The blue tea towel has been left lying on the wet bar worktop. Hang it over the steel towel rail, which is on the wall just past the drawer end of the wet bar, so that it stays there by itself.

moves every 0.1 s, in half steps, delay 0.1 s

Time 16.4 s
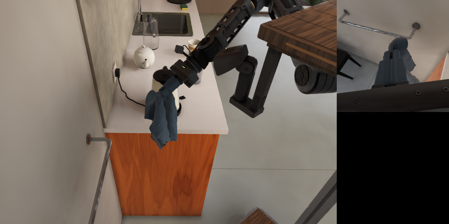C541 R495634423428551454447501585003e601568507

R433448437492502506500
R435448437492504506500
R437446435492506504500
R441446435492508502500
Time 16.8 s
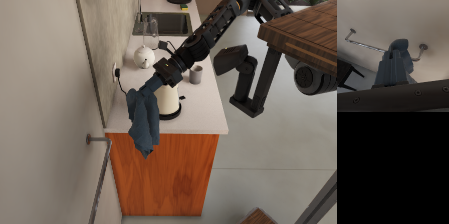C541 R480624409424546453449503586003e584570502

R444446431494508502500e426506460
R446450429494510498500e422520458
R446454427494514496500e418530454
R444460427498516494500e415520438
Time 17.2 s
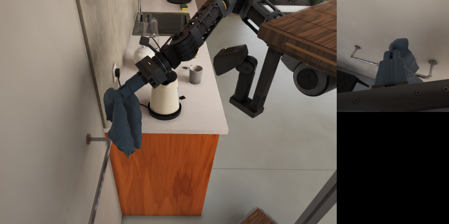C541 R467613393421544456455508589003e567571493

R440468427500518492500e412518426
R434478431503522490500e415504412
R431488440505526486500e419500400
R433490449509528486500e426504396
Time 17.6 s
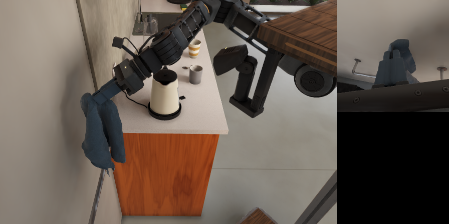C541 R452608378420551469470510595003e548574476

R436494461513530485500e440496395
R445490473513528487500e453494402
R455484482511524489500e460508416
R468484492510518491500e473508437
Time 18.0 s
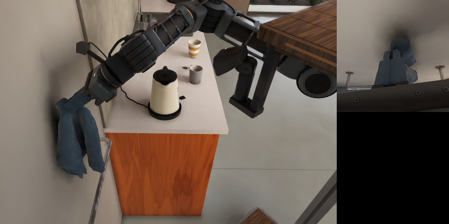C541 R438606370422562491491504600003e534574454

R482486495508512496500
R494488498504506500500
hold
R502496502500502500500
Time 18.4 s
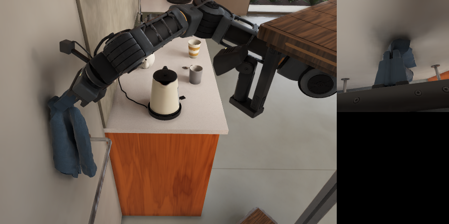C541 R433605369424565499499500600003e530574444

hold
hold
hold
hold
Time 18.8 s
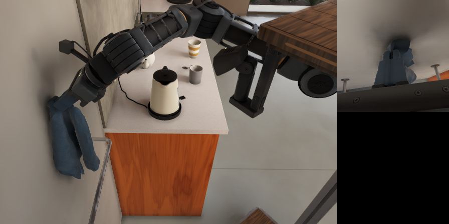C541 R433605369424565500500500600003e529574443

hold
R508496502
R510496503
hold
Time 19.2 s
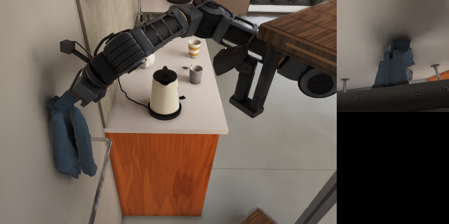C541 R434605369424565500500500600003e530574444

hold
hold
hold
hold
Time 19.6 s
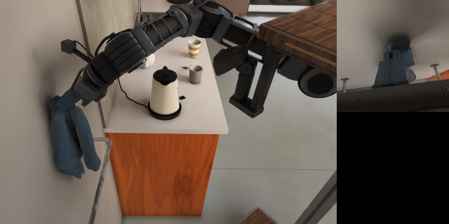C541 R434605369424565500500500600003e530574444

hold
hold
hold
hold
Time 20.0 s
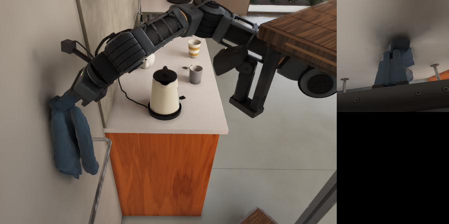C541 R434605369424565500500500600003e530574444

hold
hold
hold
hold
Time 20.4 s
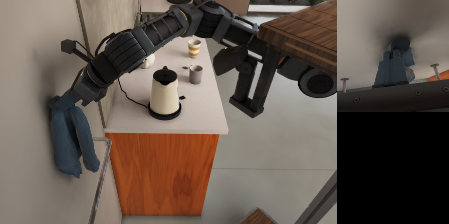C541 R434605369424565500500500600003e530574444

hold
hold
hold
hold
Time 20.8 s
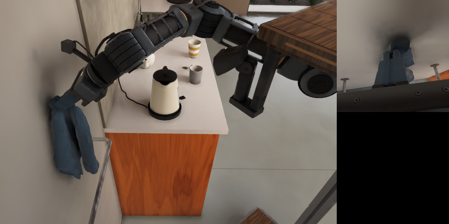C541 R434605369424565500500500600003e530574444

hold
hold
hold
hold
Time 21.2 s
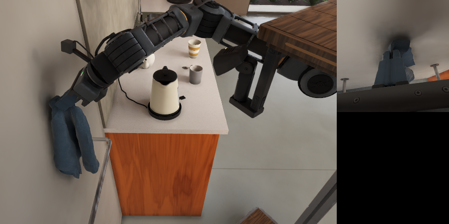C541 R434605369424565500500500600003e530574444

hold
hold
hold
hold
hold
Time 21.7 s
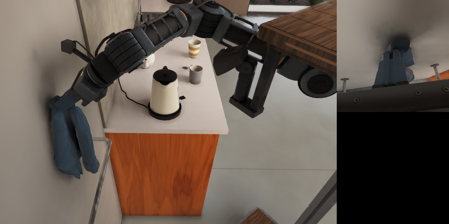C541 R434605369424565500500500600003e530574444

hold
R500498500500500508500
R498500498499500516500
R496504498499500524500
R494506498500500532500
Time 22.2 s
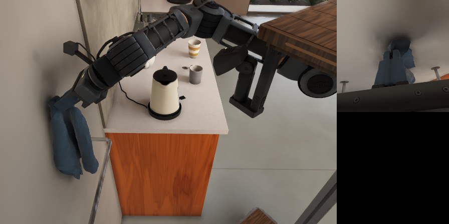C541 R433605369420560499499500600003e530575445

R492508496500500534500
R494512496500500534500
R496534498501500528500
R500558498501500518500
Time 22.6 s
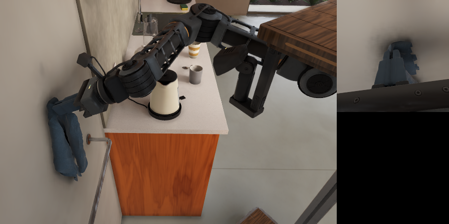C541 R431608369408539499499500600003e529580448

R502570498501500510500
R502574500e492544498
R504576500
R504576500
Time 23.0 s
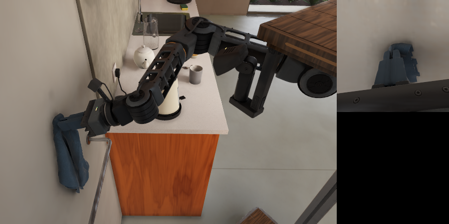C541 R430624369405531499499500600003e527591449

R504580500500500496500
R504584500500500494500
R504588500500500492500
R506592500499500488500
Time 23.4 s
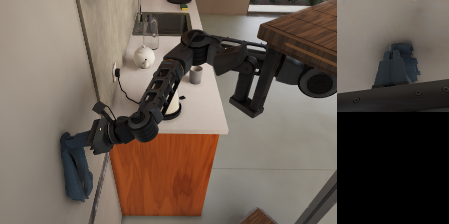C541 R431643369406533499499500600003e526603448

R516588499499500486500e500538496
R532582500501500486500e502532500
R556558501501500484500e505520510
R576536500499500482500e507504520
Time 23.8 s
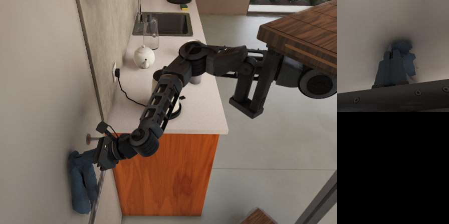C541 R434663368409542499499500600003e526612447

R586522500499500484500
R586514500501500484500
R580520502501500484500
R570534500501500484500
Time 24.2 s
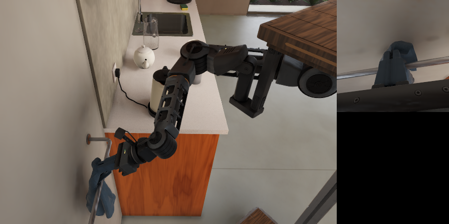C541 R451670369415553499499500600003e527613452

R546550500501502486500
R524560499499500490500
R510564499500500492500
R498558500500500494500e499528488
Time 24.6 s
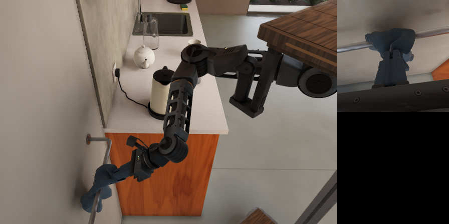C541 R461681369421562499499500600003e529618453

R494552498500500496500
R492548500
R488544501
R488540499
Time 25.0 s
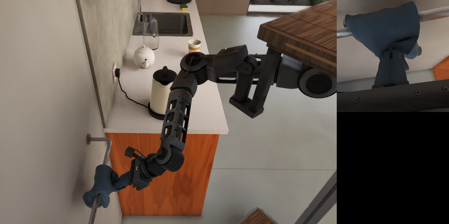C541 R460694369423564499499500600003e529625450

R490534499
R492526500
R496514502
hold
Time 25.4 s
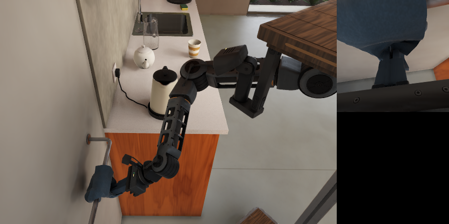C541 R457703369423564499499500600003e529630448

hold
hold
hold
R502496498
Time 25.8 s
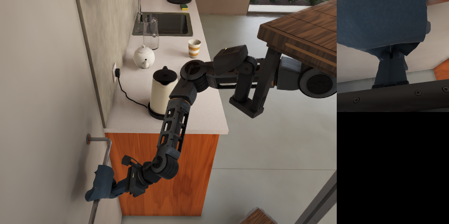C541 R456704369423564499499500600003e529631448

R500496498
hold
hold
hold
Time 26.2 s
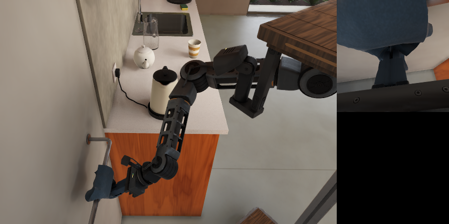C541 R456704369423564499499500600003e529631448

hold
hold
hold
hold
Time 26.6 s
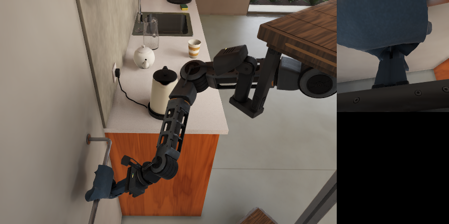C541 R456704369423564499499500600003e529631448

hold
hold
hold
hold
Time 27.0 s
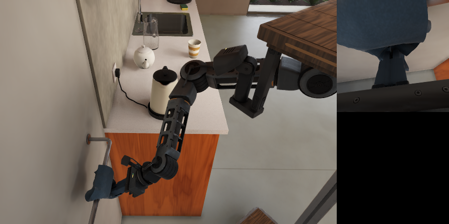C541 R456704369423564499499500600003e529631448

hold
hold
R504496498500500500538
hold
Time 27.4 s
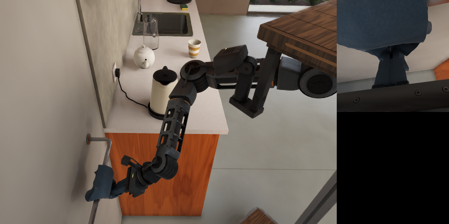C541 R456704369423564499499500600003e529631448

hold
R502496500
hold
hold
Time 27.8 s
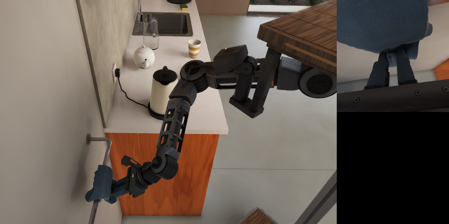C541 R456704368423564499499500600023e529631448

hold
hold
hold
hold
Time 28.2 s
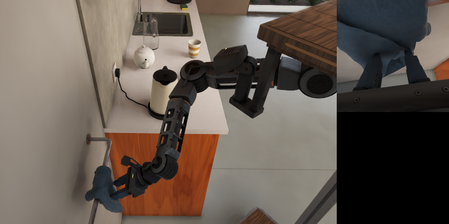C541 R456704368423564499499500600041e529631448

hold
hold
hold
hold
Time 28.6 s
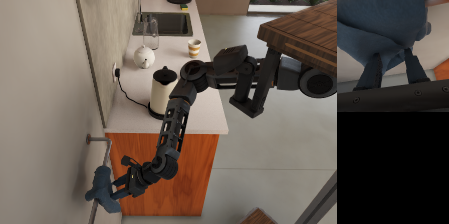C541 R456704368423564499499500600041e529631448

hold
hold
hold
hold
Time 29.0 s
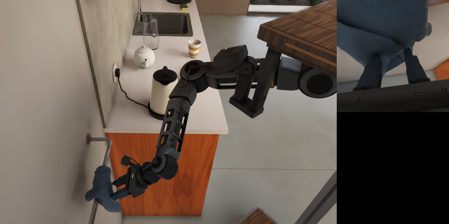C541 R456704368423564499499500600041e529631448

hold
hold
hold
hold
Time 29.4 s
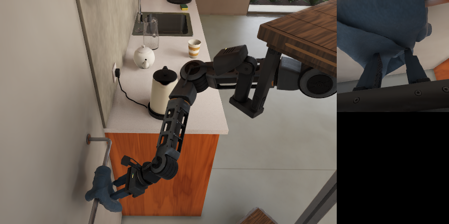C541 R456704368423564499499500600041e529631448

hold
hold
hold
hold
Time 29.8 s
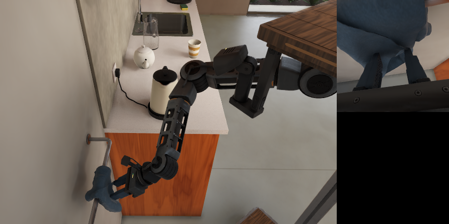C541 R456704368423564499499500600041e529631448

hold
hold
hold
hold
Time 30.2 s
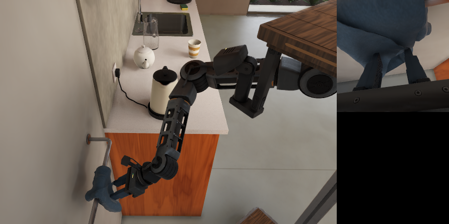C541 R456704368423564499499500600041e529631448

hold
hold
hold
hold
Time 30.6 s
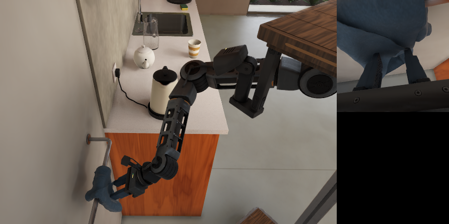C541 R456704368423564499499500600041e529631448

R522494501
R542490500500500500505
R554482501
R560470501502500500518
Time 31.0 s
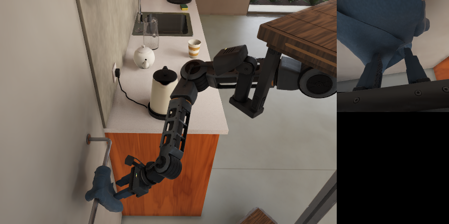C541 R461703368423564499499500600041e530631449

R560450499e501474518
R556432499500502500525e499464518
R548430502e499464516
R540436500500500500512e499466512
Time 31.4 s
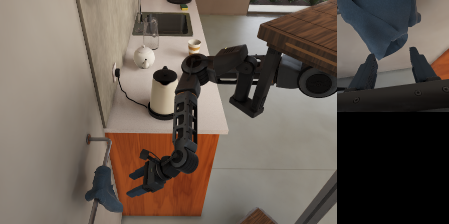C541 R473693369424564500499500600064e530626454

R530450498e498472508
R520466499
R512482499
hold
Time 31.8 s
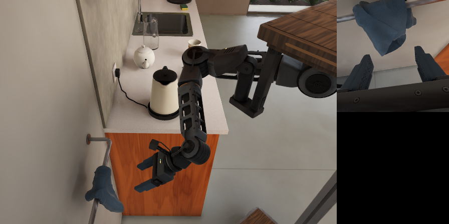C541 R480683369424564499499500600076e530620456

hold
hold
hold
hold
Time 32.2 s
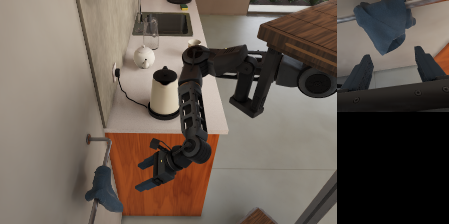C541 R480682369424565500499500600076e530620456

hold
hold
hold
hold
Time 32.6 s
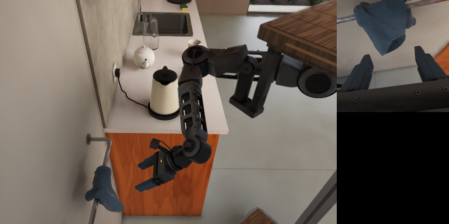C541 R480682369424565500499500600076e530620456

hold
hold
hold
hold
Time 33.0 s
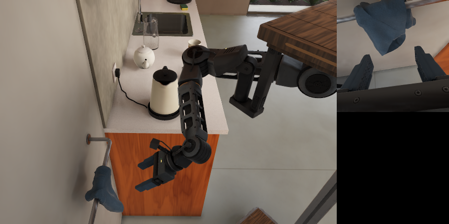C541 R480682369424565500499500600076e530620456

done
